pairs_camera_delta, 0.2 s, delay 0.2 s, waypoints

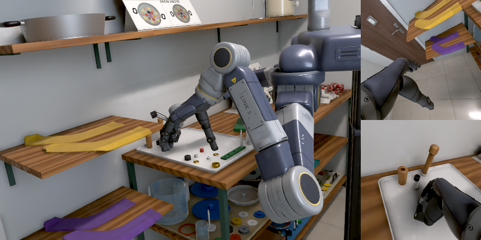R -74 131 1587, -25 93 27, 3 -27 96, 11, tips 17 28 106, 17 66 107, 6 43 74, -10 40 66, -22 39 60. L 26 62 820, 10 96 27, 93 1 -37, 96, tips 15 12 123, 21 -106 124, 4 -106 125, -13 -107 122, -28 -104 102. Base. Camera 567, -9 -96 -27

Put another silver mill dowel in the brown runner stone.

R: position x=+0 y=+0 z=+0 rotation rx=+0.4 ry=-0.7 rz=-0.6 grip=-7 thumb thumb_x=+1 thumb_y=+5 thumb_z=+0 index index_x=+0 index_y=-4 index_z=+0 middle middle_x=+0 middle_y=+0 middle_z=+0 ring ring_x=+0 ring_y=+0 ring_z=+0 little little_x=+0 little_y=+0 little_z=+1 | L: position x=+0 y=+0 z=+0 | base forward=+0 left=+0 turn_left=+0.0
